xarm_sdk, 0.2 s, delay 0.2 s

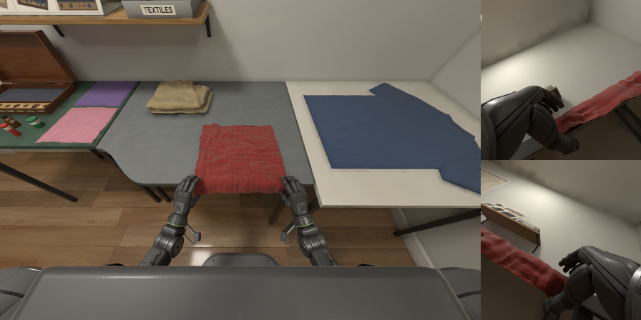R 389 -156 -9, 88 34 -34, 36 0 93, 60, tips 12 4 105, 18 79 107, 3 73 106, -11 74 102, -23 75 91. L 388 154 -4, 88 -34 -34, -36 0 -93, 57, tips 13 -4 105, 18 -73 105, 4 -74 105, -11 -75 102, -23 -75 91. Base. Head 0 54. Camera 123 0 531, 58 0 -81, 0 -100 0
right.set_servo_cartesian([388.9, -156.2, -9.0, 110.1, -7.1, 108.8])
right.set_gripper_position(628)
right.move_thumb(12.3, 3.7, 104.8)
right.move_index(17.6, 78.6, 107.2)
right.move_middle(3.3, 73.0, 105.7)
right.move_ring(-10.7, 73.6, 101.9)
right.move_little(-22.8, 75.0, 91.3)
left.set_servo_cartesian([387.6, 154.4, -3.6, -110.1, -7.1, -108.6])
left.set_gripper_position(601)
left.move_thumb(12.7, -3.8, 104.6)
left.move_index(17.5, -72.5, 105.0)
left.move_middle(3.5, -74.2, 105.0)
left.move_ring(-10.9, -74.5, 102.5)
left.move_little(-22.7, -74.8, 91.3)
base.move(0.0, 0.0, 0.0)
head.move(0.1, 54.4)

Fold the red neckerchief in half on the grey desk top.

right.set_servo_cartesian([386.0, -156.1, -2.7, 110.0, -7.0, 108.8])
right.set_gripper_position(392)
right.move_thumb(12.3, 13.6, 104.8)
right.move_index(17.5, 65.6, 105.7)
right.move_middle(3.3, 62.0, 105.7)
right.move_ring(-10.7, 62.3, 102.0)
right.move_little(-23.2, 63.9, 91.5)
left.set_servo_cartesian([385.1, 154.4, 1.2, -110.2, -6.9, -108.6])
left.set_gripper_position(367)
left.move_thumb(12.5, -14.3, 104.6)
left.move_index(17.6, -62.6, 105.0)
left.move_middle(3.3, -61.4, 105.0)
left.move_ring(-10.9, -62.2, 102.5)
left.move_little(-22.6, -63.8, 91.5)
base.move(0.1, 0.0, 0.0)
